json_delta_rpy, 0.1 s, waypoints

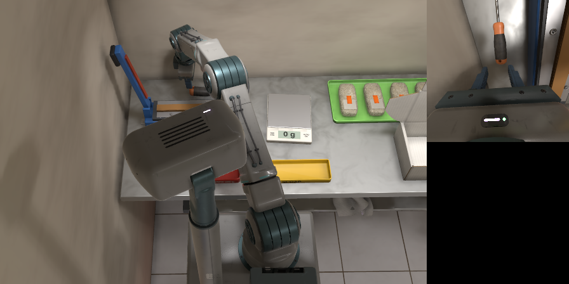R 697 230 930, 11 -2 -99, -99 9 -11, 45. Base. Camera -448 110 2315, 54 2 -84, 0 -100 -3

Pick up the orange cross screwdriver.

{"arm": {"position": {"x": 2.2, "y": 0.7, "z": -1.1}, "rotation": {"roll": 0.3, "pitch": -0.3, "yaw": 0.0}}, "base": {"forward": 0.7, "left": 0.0, "turn_left": 0.0}}
